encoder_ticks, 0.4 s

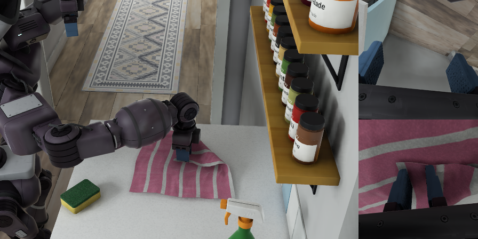R joints 104 97 -56 87 -83 93 -138, 754 -494 22, 2 0 -100, 41 91 1, 23. L joints 158 41 -56 111 -51 106 -64, 456 -52 269, 0 0 -100, 0 100 0, 94. Torso joints 54. Camera 501 -1605 990, 17 79 -59, 98 -20 1
3230,3148,1413,3037,1103,3102,482,23,3851,2513,1410,3306,1464,3249,1314,94,54

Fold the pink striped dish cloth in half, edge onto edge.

3220,3148,1410,3040,1102,3089,483,23,3851,2513,1410,3306,1464,3249,1314,94,54
